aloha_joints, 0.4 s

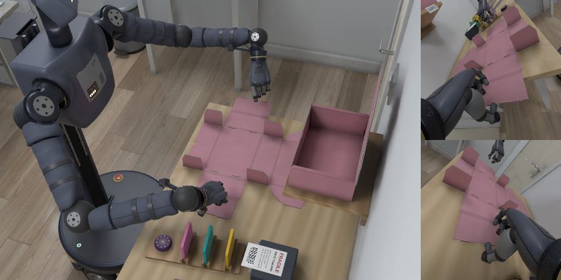R joints 42 37 -36 84 82 -74 -49, 572 -182 40, 3 8 -100, 30 95 9, 29, tips 16 16 107, 16 78 107, 6 44 74, -10 40 66, -21 39 60. L joints 39 43 -21 70 86 -86 -69, 571 337 40, 3 -8 -100, -31 95 -9, 30, tips 15 -15 107, 16 -78 108, 6 -44 75, -10 -40 66, -21 -39 60. Torso joints 661. Base. Camera 931 -977 1313, -26 62 -74, 94 33 -6
[0.682, 0.749, -0.360, 1.219, 1.506, -1.495, -1.204, 0.32, 0.015, -0.015, 0.107, 0.016, -0.078, 0.108, 0.006, -0.044, 0.075, -0.010, -0.040, 0.066, -0.021, -0.039, 0.060, 0.738, 0.641, -0.631, 1.458, 1.424, -1.287, -0.856, 0.31, 0.016, 0.016, 0.107, 0.016, 0.078, 0.107, 0.006, 0.044, 0.074, -0.010, 0.040, 0.066, -0.021, 0.039, 0.060, 0.661, 0.000, 0.000, 0.000]

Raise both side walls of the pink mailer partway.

[0.656, 0.729, -0.395, 1.165, 1.508, -1.432, -1.264, 0.32, 0.015, -0.015, 0.107, 0.016, -0.078, 0.108, 0.006, -0.044, 0.075, -0.010, -0.041, 0.066, -0.021, -0.040, 0.059, 0.696, 0.617, -0.643, 1.409, 1.407, -1.236, -0.913, 0.30, 0.016, 0.016, 0.107, 0.016, 0.078, 0.107, 0.006, 0.044, 0.075, -0.010, 0.040, 0.066, -0.021, 0.040, 0.059, 0.660, 0.000, 0.000, 0.000]
